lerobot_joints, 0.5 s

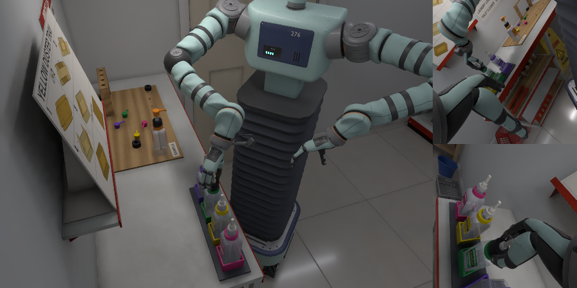R joints 74 26 -79 81 67 -88 113, 547 -23 170, 0 -1 -100, 99 -14 0, 32, tips 12 16 104, 17 61 105, 3 61 105. L joints 65 85 -90 131 78 -30 14, 337 211 182, 0 0 -100, -50 87 0, 81, tips 13 10 103, 18 -89 104, 3 -90 105. Torso joints 402. Base. Camera 1122 280 879, -68 -35 -65, -47 89 1
{"right_j1.pos": 74.4, "right_j2.pos": 25.8, "right_j3.pos": -79.2, "right_j4.pos": 81.0, "right_j5.pos": 66.8, "right_j6.pos": -88.4, "right_j7.pos": 112.6, "right_grip.pos": 40, "right_thumb_x.pos": 12.4, "right_thumb_y.pos": 16.0, "right_thumb_z.pos": 104.4, "right_index_x.pos": 17.3, "right_index_y.pos": 60.9, "right_index_z.pos": 105.5, "right_middle_x.pos": 3.5, "right_middle_y.pos": 60.9, "right_middle_z.pos": 105.3, "left_j1.pos": 65.3, "left_j2.pos": 85.3, "left_j3.pos": -90.5, "left_j4.pos": 131.0, "left_j5.pos": 78.2, "left_j6.pos": -30.3, "left_j7.pos": 13.6, "left_grip.pos": 100, "left_thumb_x.pos": 12.7, "left_thumb_y.pos": 10.3, "left_thumb_z.pos": 103.3, "left_index_x.pos": 17.8, "left_index_y.pos": -89.0, "left_index_z.pos": 104.3, "left_middle_x.pos": 3.5, "left_middle_y.pos": -89.5, "left_middle_z.pos": 105.2, "t1.pos": 401.8, "forward.pos": 0.0, "left.pos": 0.0, "turn_left.pos": 0.0}

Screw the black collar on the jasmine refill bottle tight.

{"right_j1.pos": 74.6, "right_j2.pos": 24.7, "right_j3.pos": -79.0, "right_j4.pos": 80.0, "right_j5.pos": 68.1, "right_j6.pos": -91.8, "right_j7.pos": 117.8, "right_grip.pos": 18, "right_thumb_x.pos": 13.2, "right_thumb_y.pos": 29.4, "right_thumb_z.pos": 102.4, "right_index_x.pos": 17.3, "right_index_y.pos": 53.0, "right_index_z.pos": 104.1, "right_middle_x.pos": 3.4, "right_middle_y.pos": 55.2, "right_middle_z.pos": 104.5, "left_j1.pos": 65.3, "left_j2.pos": 85.3, "left_j3.pos": -90.5, "left_j4.pos": 131.0, "left_j5.pos": 78.2, "left_j6.pos": -30.2, "left_j7.pos": 13.6, "left_grip.pos": 100, "left_thumb_x.pos": 12.7, "left_thumb_y.pos": 10.3, "left_thumb_z.pos": 103.3, "left_index_x.pos": 17.8, "left_index_y.pos": -89.0, "left_index_z.pos": 104.3, "left_middle_x.pos": 3.5, "left_middle_y.pos": -89.5, "left_middle_z.pos": 105.2, "t1.pos": 401.9, "forward.pos": 0.1, "left.pos": 0.1, "turn_left.pos": 0.0}
